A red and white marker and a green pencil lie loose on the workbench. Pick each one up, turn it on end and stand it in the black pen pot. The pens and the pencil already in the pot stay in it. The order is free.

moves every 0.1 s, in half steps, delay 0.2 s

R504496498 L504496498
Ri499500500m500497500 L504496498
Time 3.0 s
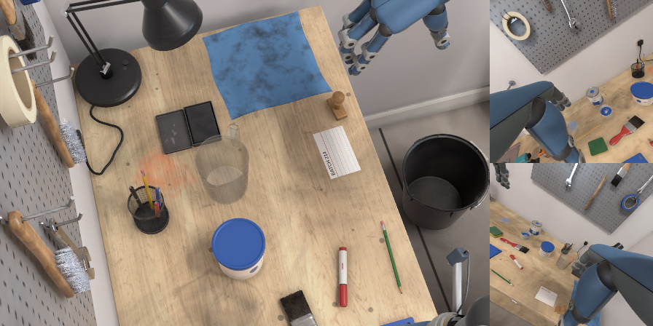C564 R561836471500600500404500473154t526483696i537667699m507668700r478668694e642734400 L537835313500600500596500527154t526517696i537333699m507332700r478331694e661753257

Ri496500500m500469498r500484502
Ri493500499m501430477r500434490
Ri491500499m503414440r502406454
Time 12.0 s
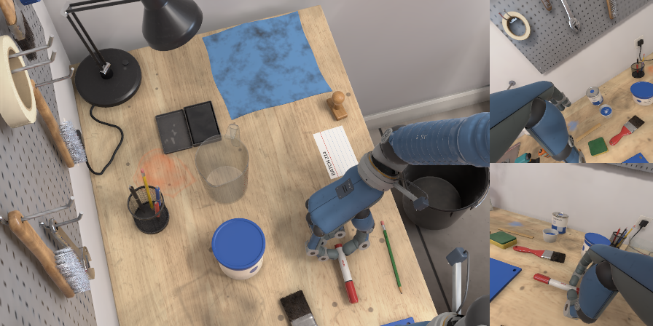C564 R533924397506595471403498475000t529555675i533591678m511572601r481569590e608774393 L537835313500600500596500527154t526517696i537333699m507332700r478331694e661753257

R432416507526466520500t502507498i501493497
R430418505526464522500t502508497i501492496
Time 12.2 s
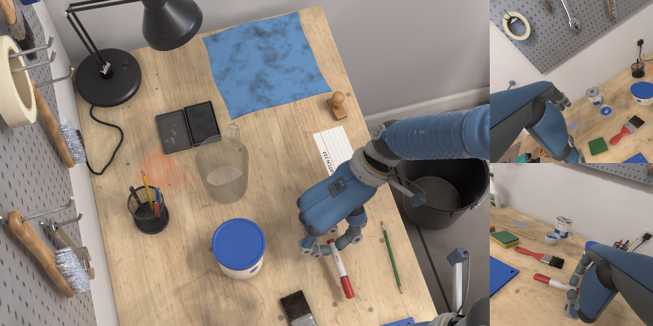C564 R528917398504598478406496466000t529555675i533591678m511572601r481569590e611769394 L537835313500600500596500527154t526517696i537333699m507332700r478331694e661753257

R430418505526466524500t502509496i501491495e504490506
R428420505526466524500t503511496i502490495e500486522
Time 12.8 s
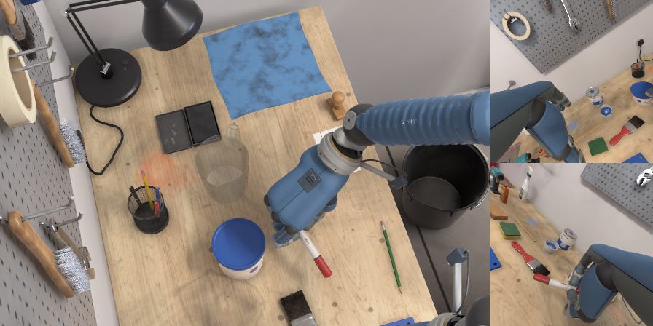C564 R509897400488599500423491437000t529556675i533590678m511572601r481569590e615762396 L537835313500600500596500527154t526517696i537333699m507332700r478331694e661753257

R413420510526472530500
R409420513526474532500
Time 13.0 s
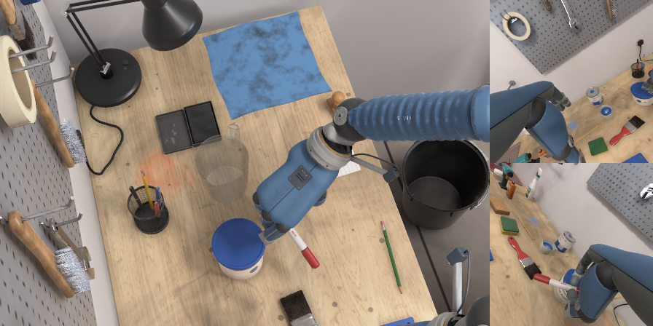C564 R501891402481598507429491430000t529556675i533590678m511572601r481569590e615761396 L537835313500600500596500527154t526517696i537333699m507332700r478331694e661752257

R405422513526476532500
R401424515528478532500
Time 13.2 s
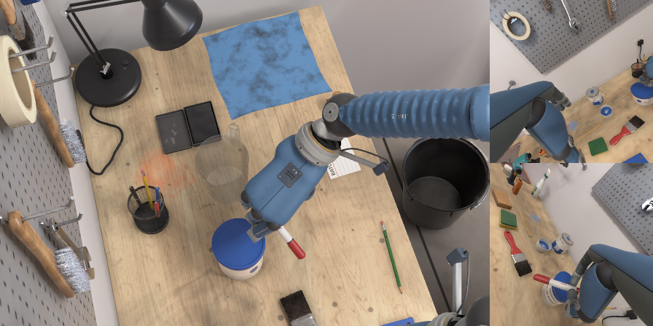C564 R493884403472595512437491423000t529556675i533590678m511572601r481569590e615762396 L537835313500600500596500527154t526517696i537333699m507332700r478331694e661752257

R399426513529480534500
R395428514529484534500
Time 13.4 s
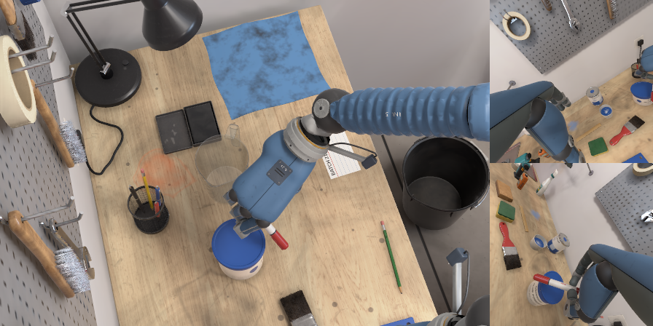C564 R484877405463591517444492418000t529556675i533590678m511572601r481569590e614763396 L537835313500600500596500527154t526517696i537333699m507332700r478331694e661752257

R393432514529486534500
R389436516531488534500
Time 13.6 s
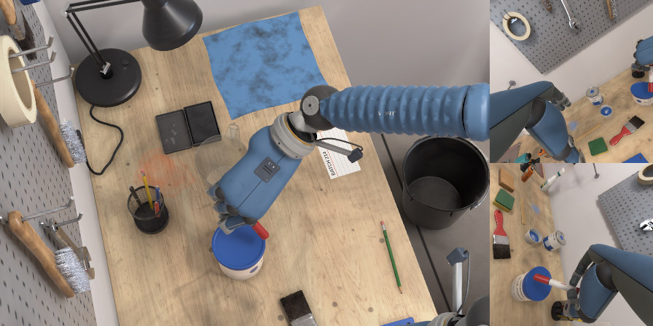C564 R474871406454586522450495414000t529556675i533590678m511572601r481569590e612765396 L537835313500600500596500527154t526517696i537333699m507332700r478331694e661752257

R385442518531490534500
R381452517533492534500
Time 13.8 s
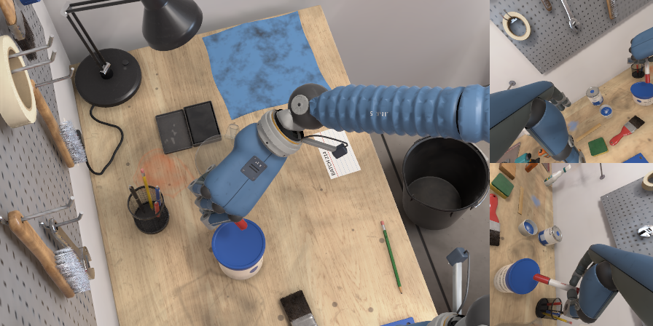C564 R465865407446580526454498411000t529556675i533590678m511572601r481569590e610768397 L537835313500600500596500527154t526517696i537333699m507332700r478331694e661752257

R379468517533496534500
R379486517533496534500
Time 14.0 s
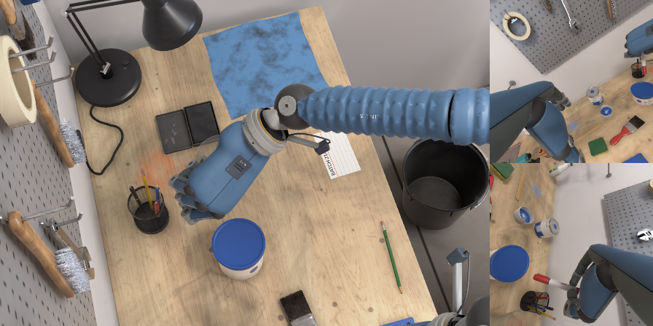C564 R454860409438572531457502410000t529556675i533590678m511572601r481569590e607772398 L537835313500600500596500527154t526517696i537333699m507332700r478331694e661752257

R389514516532498532500
R405544513532498530500
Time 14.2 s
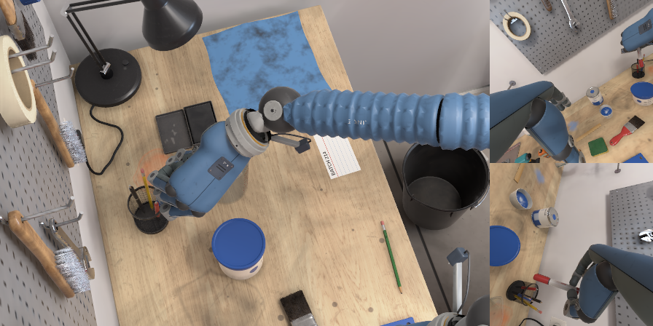C564 R443856411432564537458507410000t529556675i533590678m511572601r481569590e603779399 L537835313500600500596500527154t526517696i537333699m507332700r478331694e661752257

R432566509530498526500
R460572501524498522500
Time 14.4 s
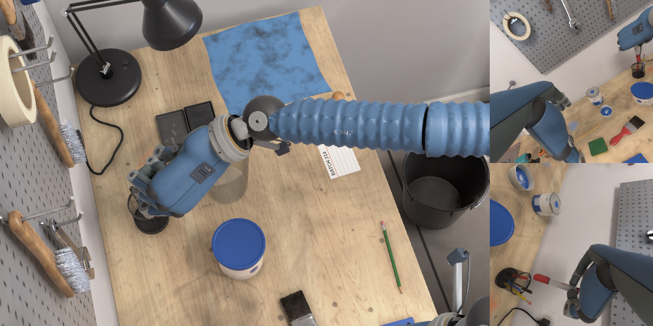C564 R432856413428555542458513410000t529556675i533590678m511572601r481569590e598788402 L537835313500600500596500527154t526517696i537333699m507332700r478331694e661752257

R482560499515498517500
R498540500509500511500
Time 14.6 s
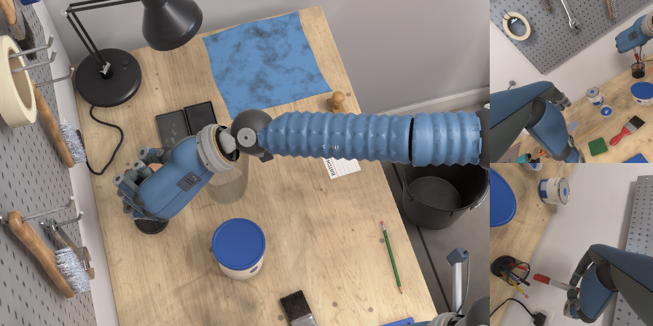C564 R425861415425546547457518412000t529556675i533590678m511572601r481569590e594799404 L537835313500600500596500527154t526517696i537333699m507332700r478331694e661752257

R506522502
R512512501
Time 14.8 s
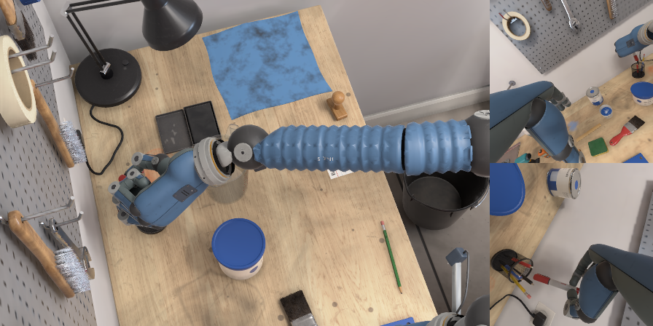C564 R421866414422539549456521413000t529556675i533590678m511572601r481569590e593804404 L537835313500600500596500527154t526517696i537333699m507332700r478331694e661752257

R514506501500498502500t503509497i501491496
Rt503505499i501495498
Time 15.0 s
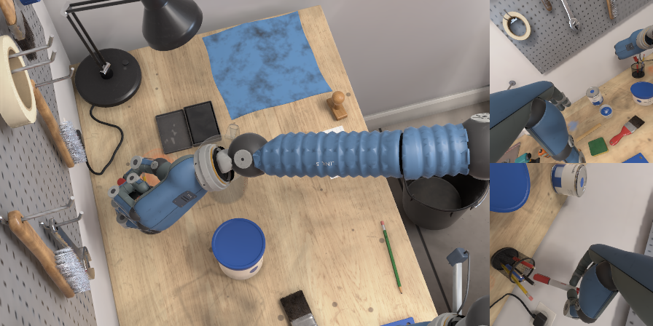C564 R420868414422537550455522413000t529556675i533590678m511572601r481569590e593807404 L537835313500600500596500527154t526517696i537333699m507332700r478331694e661752257

R514496503
hold
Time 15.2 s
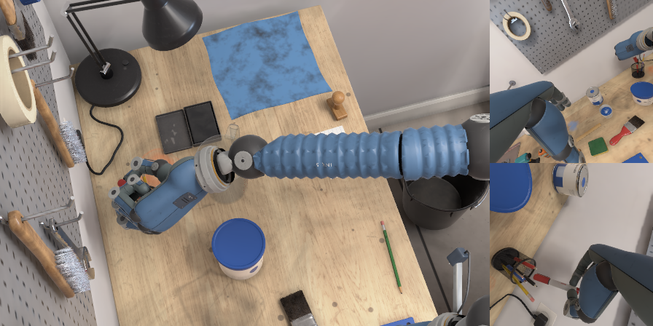C564 R420870414421536550455522413000t529556675i533590678m511572601r481569590e592807404 L537835313500600500596500527154t526517696i537333699m507332700r478331694e661752257

Rt502506498
hold
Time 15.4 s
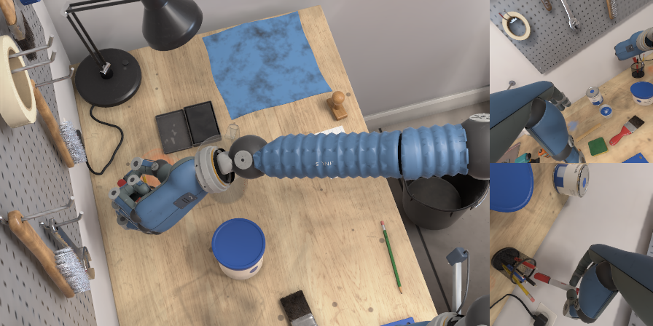C564 R420870414421536550456522413000t530555676i533590679m511572601r481569590e592807404 L537835313500600500596500527154t526517696i537333699m507332700r478331694e661752257

R516498501
R516504503502500500500
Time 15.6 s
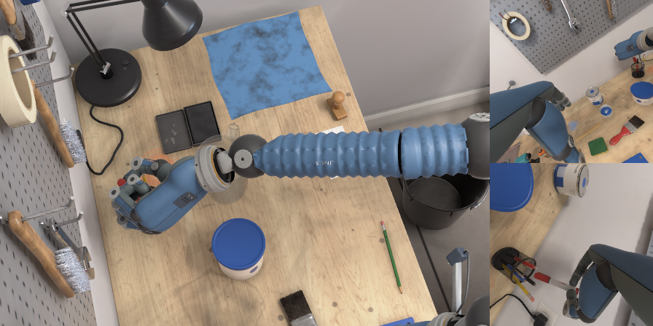C564 R420870414421536549456522413000t531555676i533590679m511572601r481569590e592807405 L537835313500600500596500527154t526517696i537333699m507332700r478331694e661752257

R516514503504502502500
R516532503506502502500
R518548503506502502500
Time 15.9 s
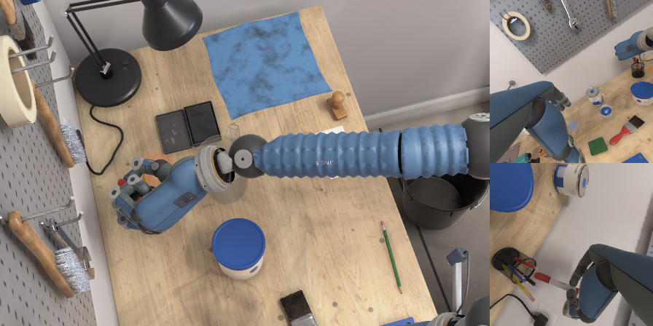C564 R420870414421536549456522413000t531555676i533590679m511572601r481569590e592807405 L537835313500600500596500527154t526517696i537333699m507332700r478331694e661752257

R518562503
R518570503
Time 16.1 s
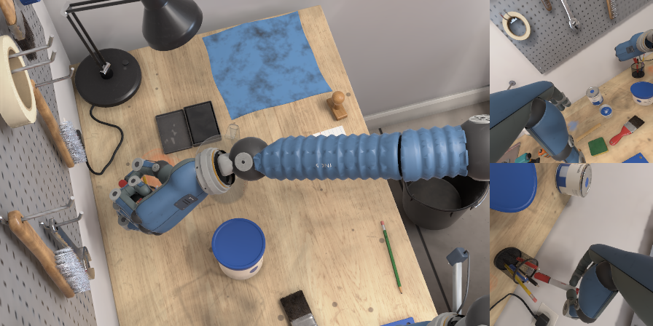C564 R420872415421535551455523414000t531555676i533590679m511572601r481569590e592809404 L537835313500600500596500527154t526517696i537333699m507332700r478331694e661752257

R516570503
R518570503
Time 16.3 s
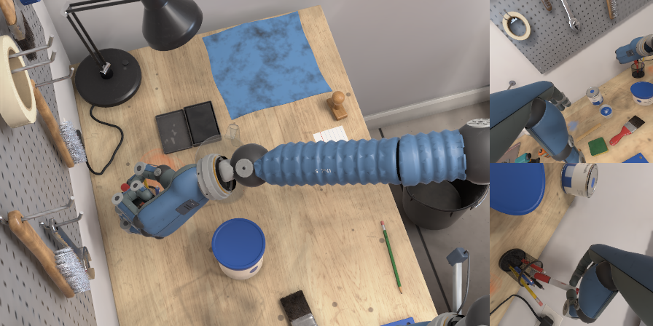C564 R421878415422535552455525414000t531555676i533590679m511572601r481569590e592812404 L537835313500600500596500527154t526517696i537333699m507332700r478331694e661752257

R518558503
R520548503t502507498i501493497
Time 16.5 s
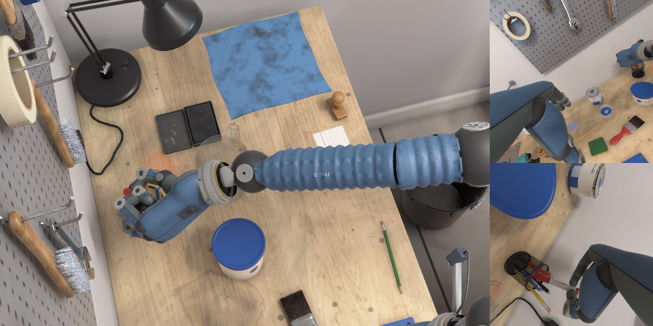C564 R421884415422534552454525415000t531555676i533590679m511572601r481569590e591815405 L537835313500600500596500527154t526517696i537333699m507332700r478331694e661752257

R518530501t501508497i501492496
R520520501i501493496
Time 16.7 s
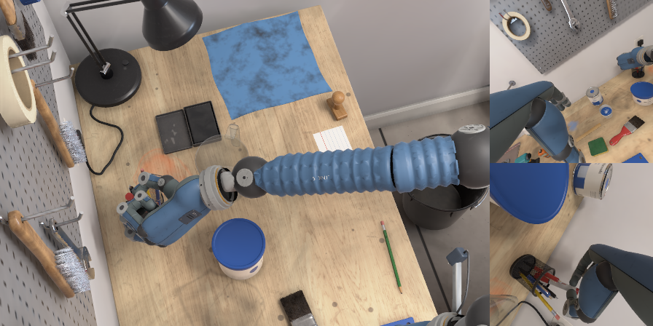C564 R421890415422534552454525415000t531555676i533590679m511572601r481569590e591820405 L537835313500600500596500527154t526517696i537333699m507332700r478331694e661752257

R520508501t501506498i501494497
hold
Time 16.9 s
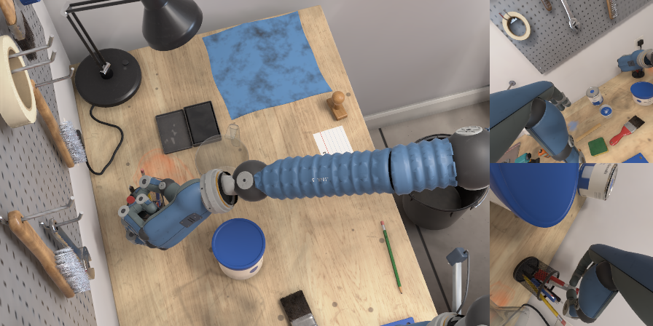C564 R421894415422534552454525415000t531555676i533590679m511572601r481569590e591822406 L537835313500600500596500527154t526517696i537333699m507332700r478331694e661752257

Rt502506498
hold
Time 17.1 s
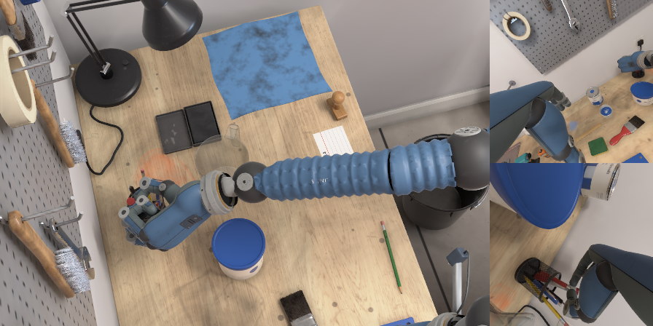C564 R421895415422534552454525415000t530555676i533590679m511572601r481569590e590824407 L537835313500600500596500527154t526517696i537333699m507332700r478331694e661752257

hold
Re498524504
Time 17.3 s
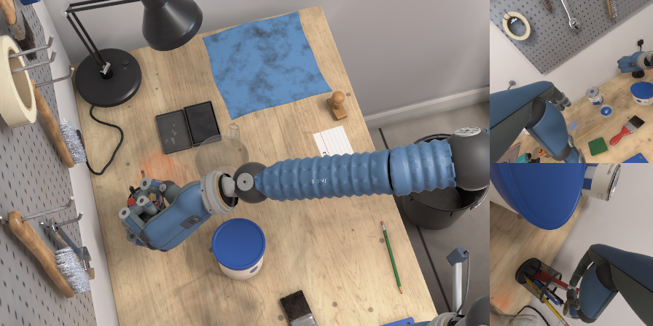C564 R421895415422534552454525415000t530555676i533590679m511572601r481569590e590824407 L537835313500600500596500527154t526517696i537333699m507332700r478331694e661752257

R520494503500500500500
hold
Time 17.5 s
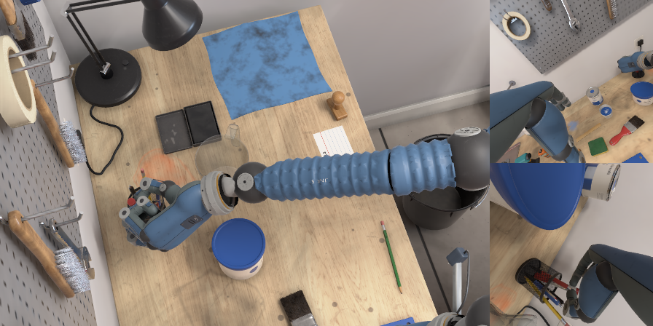C564 R421895415422534552455525414000t530555676i533590679m511572601r481569590e590824407 L537835313500600500596500527154t526517696i537333699m507332700r478331694e661752257

Rt501505498i501496498
Rt500502499i500498499
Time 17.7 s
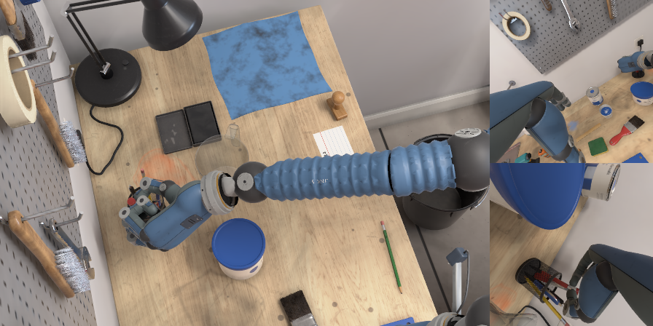C564 R421895415422534552455525414000t530555676i533590679m511572601r481569590e590824406 L537835313500600500596500527154t526517696i537333699m507332700r478331694e661752257

Rt500499500i500501500
Rt500498500i500502500
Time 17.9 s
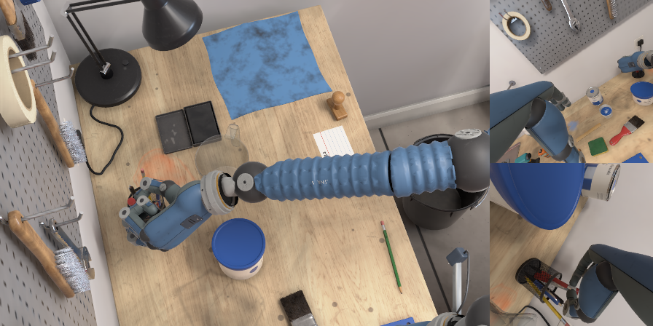C564 R421895415422534552455525415000t530555676i533590679m511572601r481569590e591824406 L537835313500600500596500527154t526517696i537333699m507332700r478331694e661752257

Rt500497500i499503500
Rt500496500i499504499
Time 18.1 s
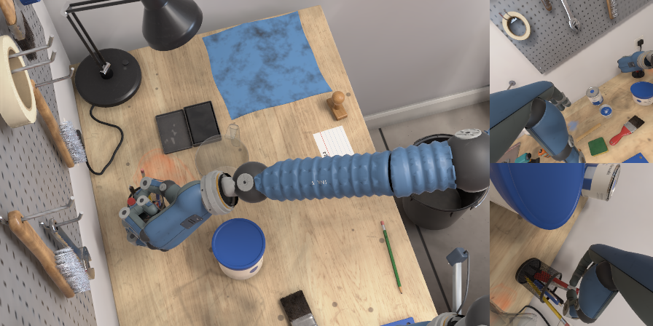C564 R421895415422534552455525415001t530554676i533591679m511572601r481569590e591824406 L537835313500600500596500527154t526517696i537333699m507332700r478331694e661752257

Ri499505500m500499502r500499502
Rt500501500m500499509r500498508
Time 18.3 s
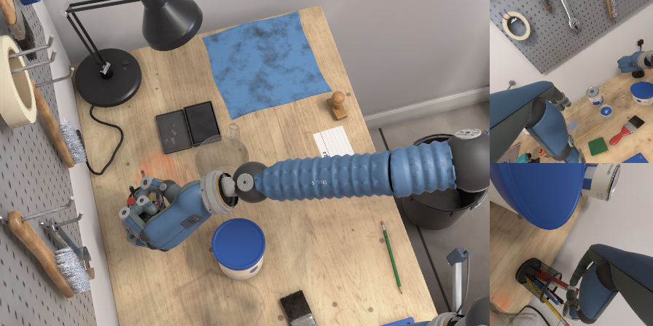C564 R421895415422534552455525415004t530553676i533593679m511572601r481569590e591824406 L537835313500600500596500527154t526517696i537333699m507332700r478331694e661752257

Rt500502500i500502500m500497512r501496510
Rm500498512r501497511
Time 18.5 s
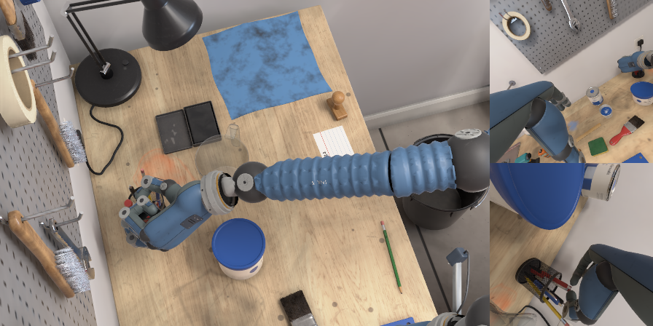C564 R421895415422534552455525415008t530551676i532596679m511572601r481569590e591824406 L537835313500600500596500527154t526517696i537333699m507332700r478331694e661752257

Rt500497500i500503500m500500503r501499508
R520488501t499497500m500500504r500500506
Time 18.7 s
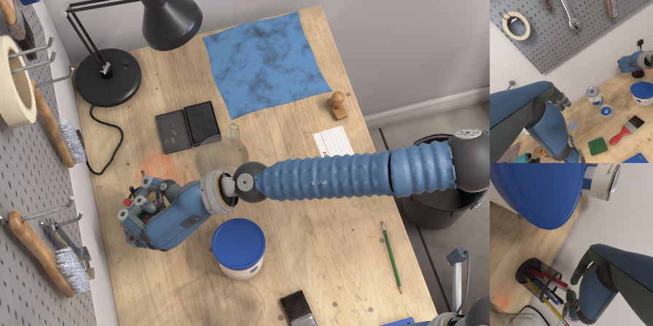C564 R421895415422534552455525415006t530552676i532598679m511570609r481566597e591824406 L537835313500600500596500527154t526517696i537333699m507332700r478331694e661752257

R518480501m500500504
R518462499m500500504
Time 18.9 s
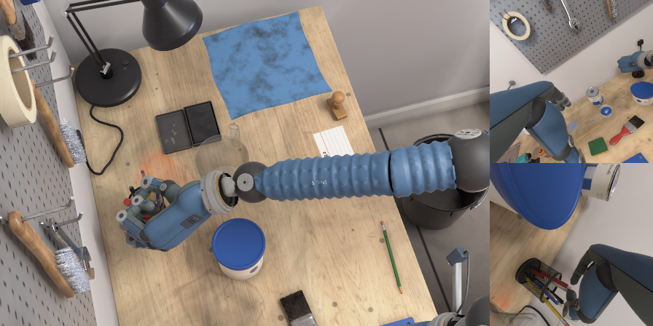C564 R421895415422534552455525415006t530552676i532598679m511569614r482565603e591824406 L537835313500600500596500527154t526517696i537333699m507332700r478331694e661752257

R516448497m500501503r500500501
R516434497
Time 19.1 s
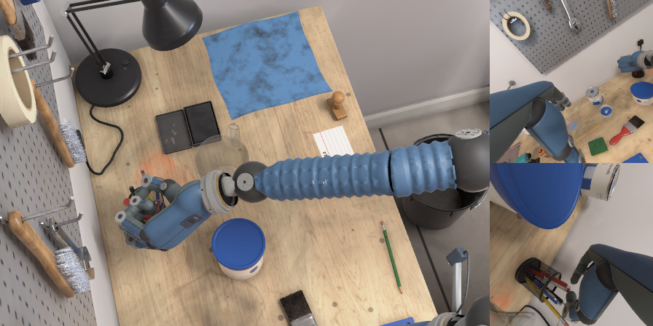C564 R421894415422534552455525415009t530550676i532600679m511569616r482565605e591824406 L537835313500600500596500527154t526517696i537333699m507332700r478331694e661752257

R518428499
R518436501
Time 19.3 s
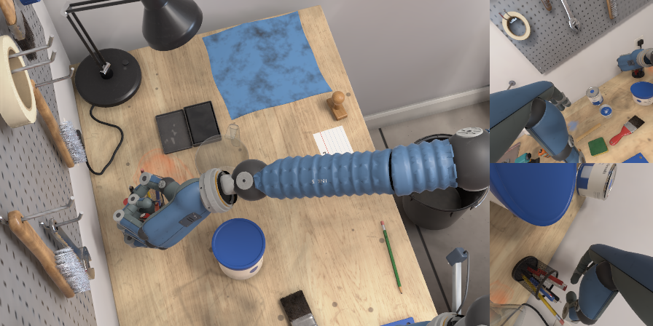C564 R420891415422534552455525414010t529549676i532601679m511569618r482565606e591821406 L537835313500600500596500527154t526517696i537333699m507332700r478331694e661752257

R518452503
R518470503
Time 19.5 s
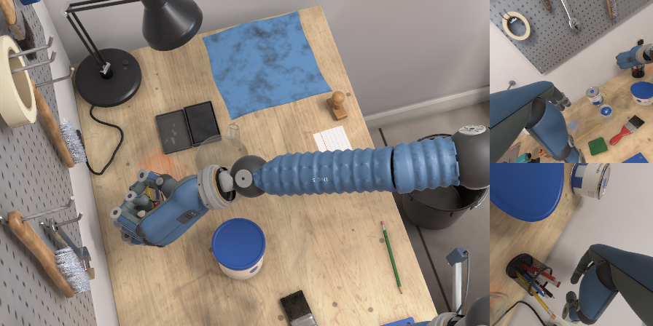C564 R420885414421534552455525414010t529549676i532601679m511570619r482565606e591818405 L537835313500600500596500527154t526517696i537333699m507332700r478331694e661752257

hold
hold
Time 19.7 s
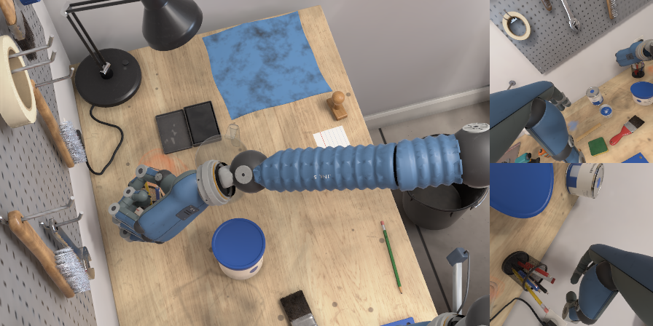C564 R420881414422535551455525414010t529549676i532601679m511570619r482565606e591815404 L537835313500600500596500527154t526517696i537333699m507332700r478331694e661752257

hold
hold
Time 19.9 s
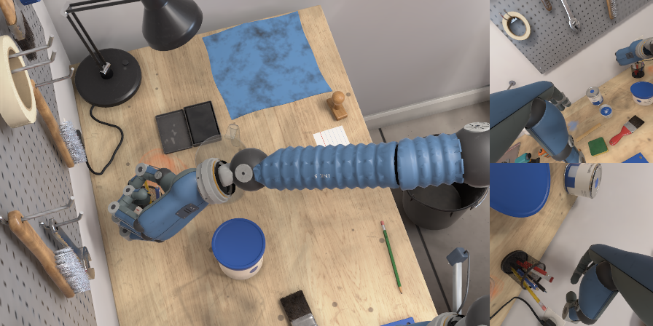C564 R420879414422535552455525414010t529549676i532601679m511570619r482565606e592814404 L537835313500600500596500527154t526517696i537333699m507332700r478331694e661752257

hold
R518494501
R520494501
hold
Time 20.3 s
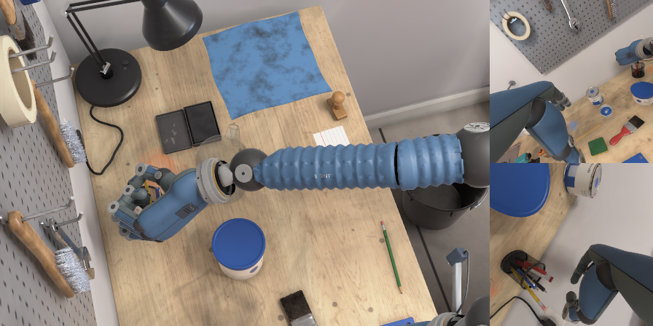C564 R420879414422535552455525415010t529549676i532601679m511570619r482565606e592814404 L537835313500600500596500527154t526517696i537333699m507332700r478331694e661752257

R518494503
hold
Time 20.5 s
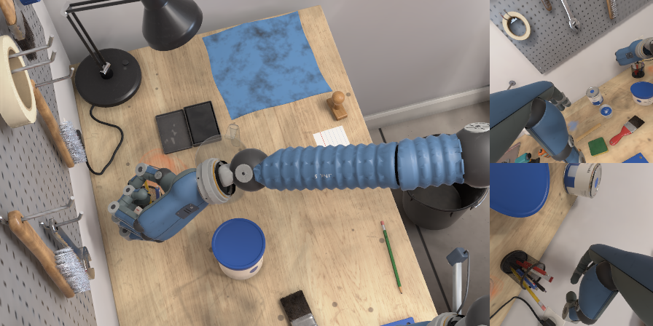C564 R420879414422535552455525414010t529549676i532601679m511570619r482565606e592814403 L537835313500600500596500527154t526517696i537333699m507332700r478331694e661752257

hold
R532490504496500498500t500502500i500498499
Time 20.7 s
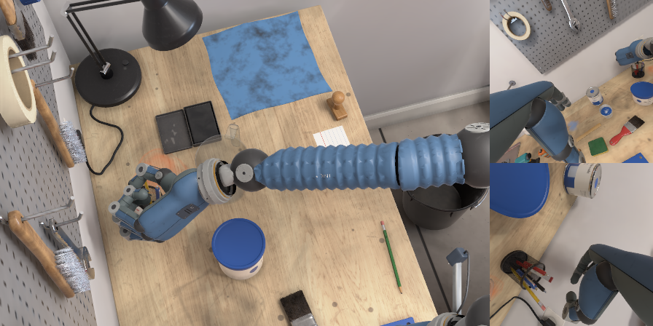C564 R421879414422534552455525415010t529549676i532601679m511570619r482565606e592813403 L537835313500600500596500527154t526517696i537333699m507332700r478331694e661752257

R550486500490500497500t500504499i500496498m500500496r500500496
R576484498483500491500t500501499i500498499m499500500r500499500
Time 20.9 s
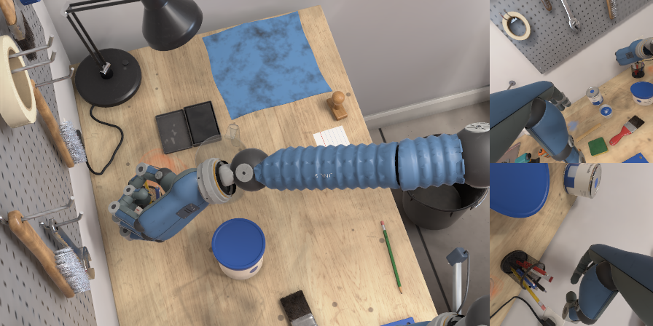C564 R421879414422535552455525415010t529549676i532601679m511570619r482565606e592813403 L537835313500600500596500527154t526517696i537333699m507332700r478331694e661752257

R598490497477500488500t500502499i500497499m500500498r500500498
R618498497473500484500t501503499i501497499m500500495r500500495
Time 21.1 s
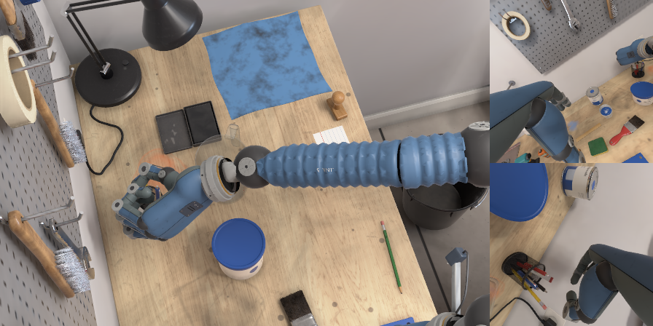C564 R424878414422537551455523414007t529552676i532598678m511570617r482565604e593809402 L537835313500600500596500527154t526517696i537333699m507332700r478331694e661752257

R632510496470502480500r500500495
R638520496468504474500t500499501i500502501m500500504r500500504
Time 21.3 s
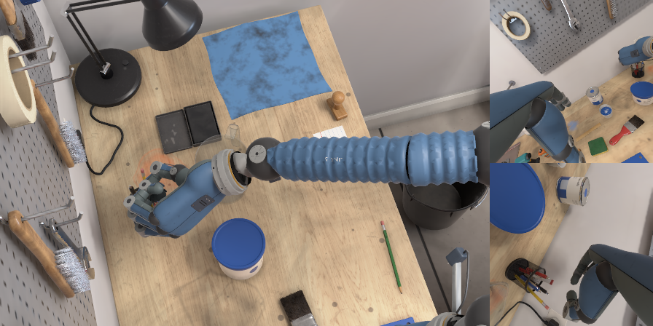C564 R431877414423542547456518412006t529552675i532597677m511570617r482565604e596801398 L537835313500600500596500527154t526517696i537333699m507332700r478331694e661752257

R640528496468506470500m500499506r500500506
R638532496468508468500
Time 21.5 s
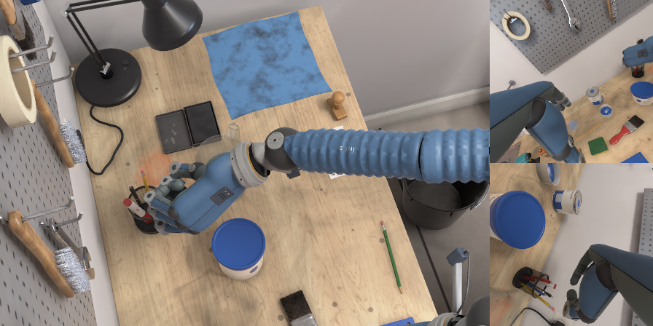C564 R442878414424549543457512411003t530554674i533595677m511570613r482564600e600792393 L538835313501600500596500527154t526517696i537333699m507332700r478331694e661752257

R638534494468510468500m500501502
R636534494468514468500
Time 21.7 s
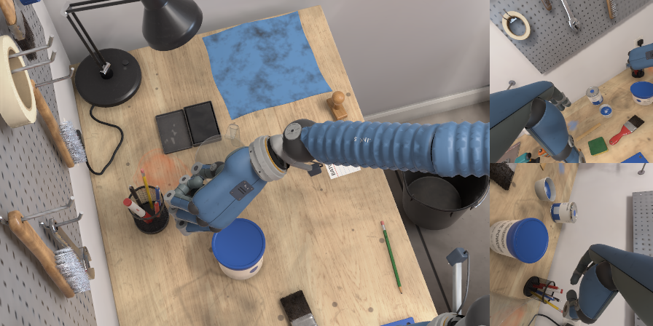C564 R453880414429558539456506410006t530552676i532598678m511569618r482564606e604784392 L537835313501600500596499527154t526517696i537333699m507332700r478331694e661752257

R636534494469516466500
R634534494469518466500
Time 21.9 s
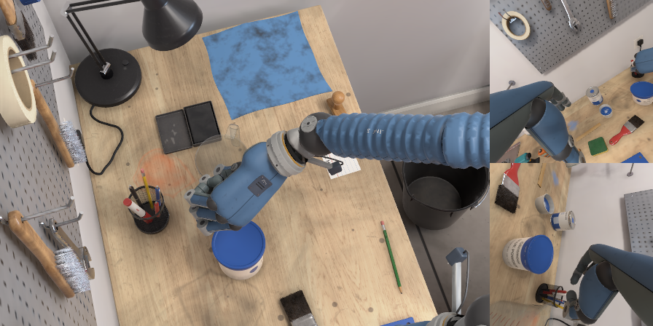C564 R465884414434567535454501411007t530552676i532599678m511570619r482565606e607777392 L537835313501600500596499527154t526517696i537333699m507332700r478331694e661752257

R632536494469518466500
R632538494469522466500
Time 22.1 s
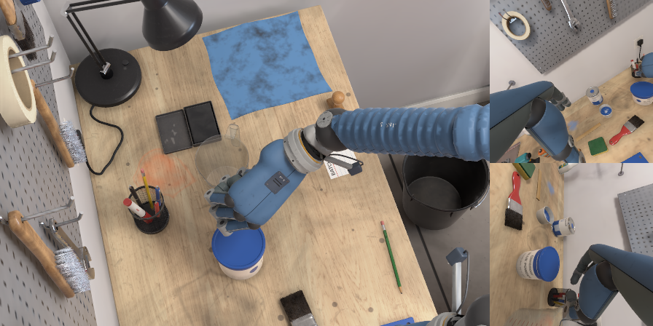C564 R476887414441575532450498413007t530551676i532599678m511570620r482565606e610771392 L537835313501600500596500527154t526517696i537333699m507332700r478331694e661752257

R630538494470524468500e514466525
R626538497472526468500e512470523
